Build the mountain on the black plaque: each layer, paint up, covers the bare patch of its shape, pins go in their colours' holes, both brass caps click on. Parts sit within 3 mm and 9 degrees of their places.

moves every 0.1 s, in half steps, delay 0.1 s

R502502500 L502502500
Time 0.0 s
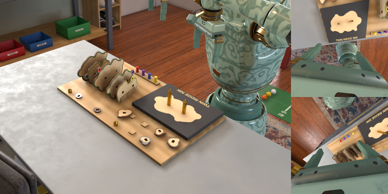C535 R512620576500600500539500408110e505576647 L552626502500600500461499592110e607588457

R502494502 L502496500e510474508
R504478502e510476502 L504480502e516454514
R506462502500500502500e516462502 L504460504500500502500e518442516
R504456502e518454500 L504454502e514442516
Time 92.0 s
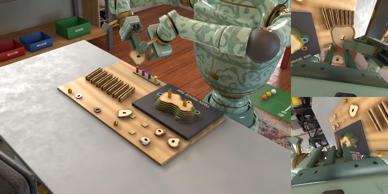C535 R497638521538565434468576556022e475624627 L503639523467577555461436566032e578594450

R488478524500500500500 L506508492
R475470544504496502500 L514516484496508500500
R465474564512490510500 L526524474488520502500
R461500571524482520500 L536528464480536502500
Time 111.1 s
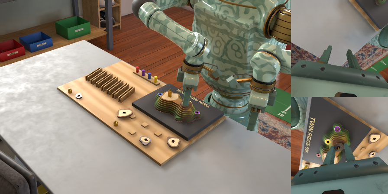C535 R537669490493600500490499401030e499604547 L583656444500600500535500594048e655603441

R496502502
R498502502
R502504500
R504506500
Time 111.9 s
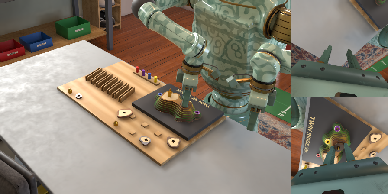C535 R537669490492600500490499401030e499604547 L583656444500600500535500594048e655603441

hold
R500504502498500502500
R500506502
R498506502
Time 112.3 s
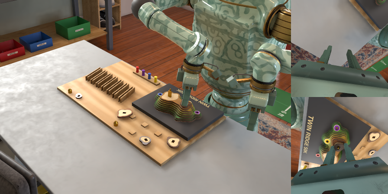C535 R537669490490599497489496401030e498604547 L583656444500600500535500594048e655603441

R496504502
R494504502
hold
R494506504
hold
R498508502
hold
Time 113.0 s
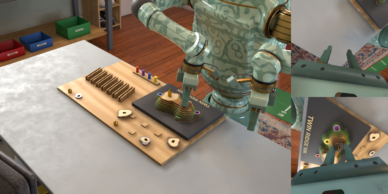C535 R537669490490599497489496401030e498605547 L583656444500600500535500594048e655603441

hold
hold
R494502504504502510500
R492500504508502516500
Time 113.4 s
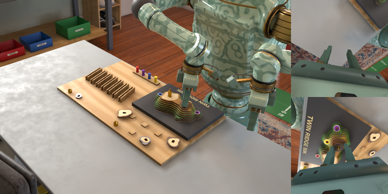C535 R537670490490599497489496401030e498605547 L583656444500600500535500594048e655603441

R494500504506502514500
R494502502
R494504502
R492506504
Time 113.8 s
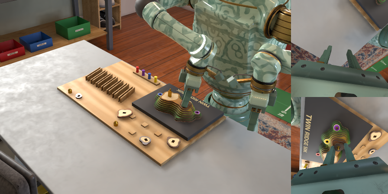C535 R537670490483598500489498401030e502602545 L583656444500600500535500594048e655603441

R490506504
R488506504502502502500
hold
R486508504
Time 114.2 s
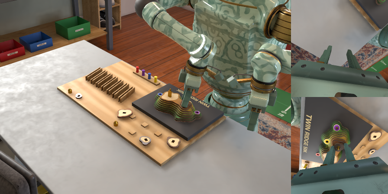C535 R537670490483599500489498401030e501603545 L584656444500600500535500594048e655603441

R490508504
R492510504
hold
hold
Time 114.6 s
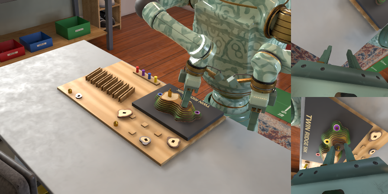C535 R536670490483599500488498401030e502603545 L583656444500600500535500594048e655603441

R490506504504502510500
R488502504506502514500
R490502504504502512500
R492504504
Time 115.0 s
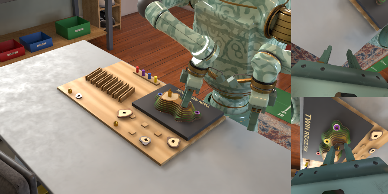C535 R536670490478598503488500401030e504601543 L584656444500600500535500594048e655603441

R492506504
R490508504
R488508504
R484508506
hold
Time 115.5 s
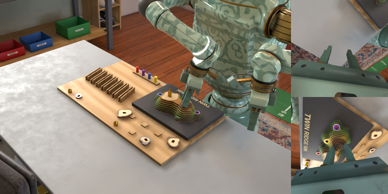C535 R536670490477597502488500401030e504601543 L584656444500600500535500594048e655603441

R482510506
R486510506502502504500
R488512504
R490512504
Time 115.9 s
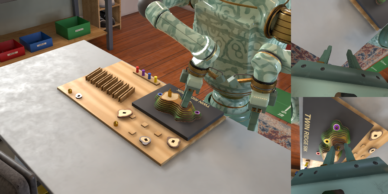C535 R536670490478597502488500401030e504601543 L584656444500600500535500594048e656603441

hold
hold
R490504504504502508500
R492498504504502512500
R494500504
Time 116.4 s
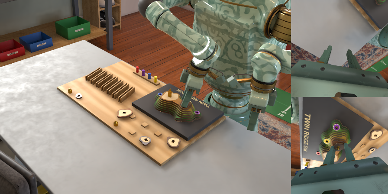C535 R536670490476597503488500401030e505601542 L583656444500600500535500594048e655603441

R496502502
hold
R492504504
R490504504
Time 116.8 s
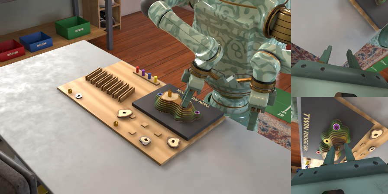C535 R536670490473596504487501401030e507600541 L583656444500600500535500594048e655603441

R488504504
R486506504
R484506504502502504500
R488508504
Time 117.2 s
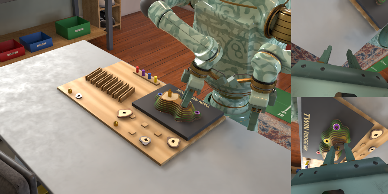C535 R536670490474596504488501401030e506600542 L584656444500600500535500594048e656603441

R492510504
hold
hold
hold
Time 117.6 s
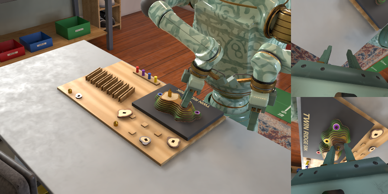C535 R536670490473596504487501401030e507600541 L583656444500600500535500594048e655603441

R496504502500500500500
R500500502500500500510
R500500500500500500509
hold
hold
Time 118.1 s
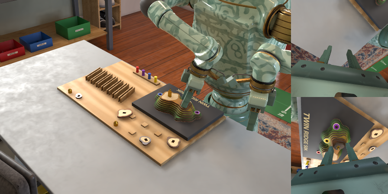C535 R536670490473596504487501401038e507600541 L583656444500600500535500594048e655603441

R500498502
R496482502500504500500
R484464502498510498537
R452454503494526492500
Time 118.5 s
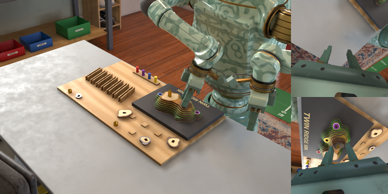C535 R536668490473596504486501401039e506598542 L583656444500600500535500594048e655603441

R416458507490542486500
R390484509488556480500e421512565
R380512508486562478500e423536569
R376538506486564478500
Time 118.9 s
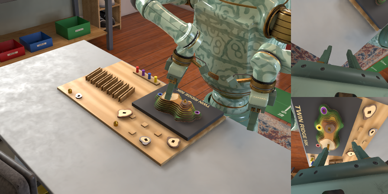C535 R521660491484599504460497409076e495597551 L583656444500600500535500594048e655603441

R378550506486562480500
R382558506488560480500
R390558505488556482500
R418548503490542488500
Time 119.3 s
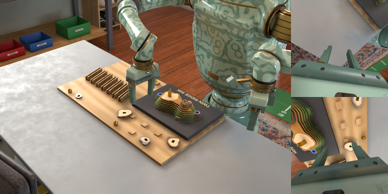C535 R495669492501600498423499436076e483609564 L583656444500600500535500594048e656603441

R448536501492526492500
R478520500496512496500
hold
R502502500500500502500
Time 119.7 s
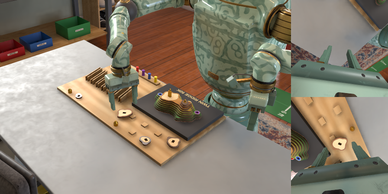C535 R482677493507599493411503455076e481616568 L583656444500600500535500594048e655603441

R502500500
R500502500
R502508498
R504518498
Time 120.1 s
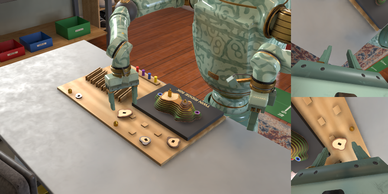C535 R482677493506600493411502455076e481616568 L583656444500600500535500594048e655603441

R504532498498500498500
R504540498
R502536498
R504524498500498498500
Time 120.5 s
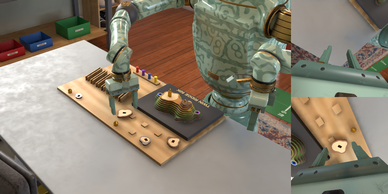C535 R483683492508599492411503455076e482620568 L583656444500600500535500594048e655603441

R502512498
R500506500500500500460
R500502502500502500460
R502502502500500500460
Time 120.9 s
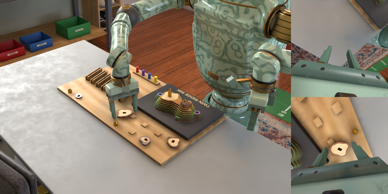C535 R483686492508599492411504454067e483621567 L583656444500600500535500594048e655603441

R500502500500500500490
R502498500500500500490
R508480502500504502490
R522458506502508502500
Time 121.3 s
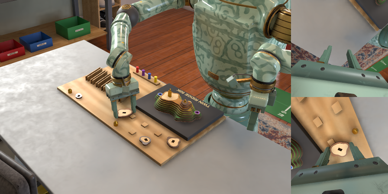C535 R483685492508599492411504455061e483621567 L583656444500600500535500594048e655603441

R554434515506520502500
R586422521510532504500e494454498
R606418527514540506500e502452488
R614424530516544506500
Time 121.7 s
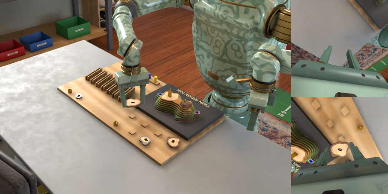C535 R494673494505600494405503468061e481614568 L583656444500600500535500594048e655603441

R620446530516546506500
R618470530516544504500
R590494523512534502500
R554508515506522502500
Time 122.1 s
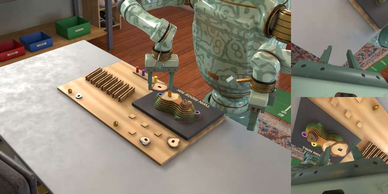C535 R517661500500600504400500499061e485608562 L583656444500600500535500594048e655602441

R526512506
R508506502502502500500
hold
hold
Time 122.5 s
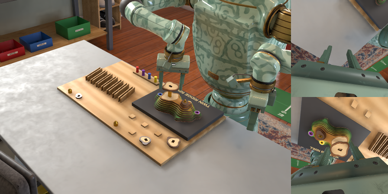C535 R525662502499600507400499509061e487609559 L583656444500600500535500594048e655602441

R502512500498506500500
R502522498496508498500
R500522498498506498500
R500514500
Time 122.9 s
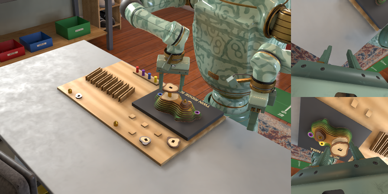C535 R525664502500600506401499512061e487611559 L583656444500600500535500594048e655602441

R500508502
hold
R500504504
R500504504
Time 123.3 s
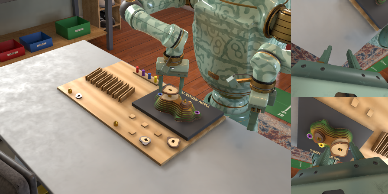C535 R525666502501600506401500513061e487612560 L583656444500600500535500594048e655602441

R500504504
hold
hold
R502506500
hold
